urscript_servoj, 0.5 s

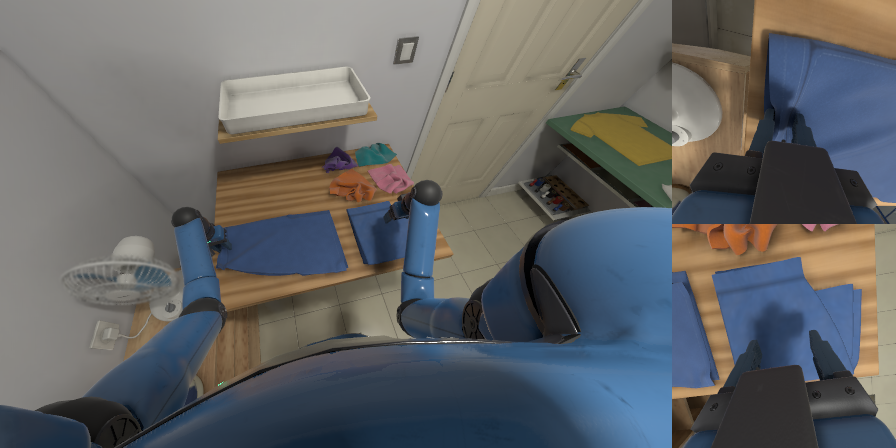R joints 22 7 117 8 -106 -19, 493 -351 893, 34 0 -94, 0 -100 0, 70. L joints 12 27 69 5 -93 -11, 599 302 777, 7 -8 -99, 0 -100 8, 28. Torso joints 646. Base. Camera 97 -18 1559, 53 -14 -84, -26 -97 0
servoj([0.3818, 0.1206, 2.0484, 0.1327, -1.8425, -0.3238]) # right
rq_move(66) # right
servoj([0.2052, 0.4656, 1.2085, 0.0958, -1.6266, -0.1909]) # left
rq_move(178) # left
set_torso([0.646])
set_base([0.000, 0.000, 0.0000])

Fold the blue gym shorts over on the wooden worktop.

servoj([0.3815, 0.1236, 2.0445, 0.1321, -1.8421, -0.3239]) # right
servoj([0.1927, 0.4574, 1.2128, 0.0916, -1.6173, -0.1804]) # left
rq_move(226) # left
